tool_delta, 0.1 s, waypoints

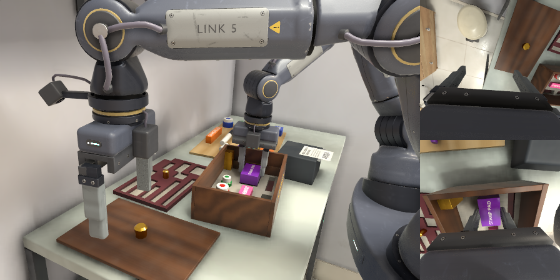R 131 366 769, 0 100 1, 95 1 -31, 45. L -105 240 379, 0 100 0, 26 0 96, 110. Base. Camera 416, 2 35 94, 100 -5 0

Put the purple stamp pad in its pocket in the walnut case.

R501500504499499501497 L500500500500500500500 B500500500
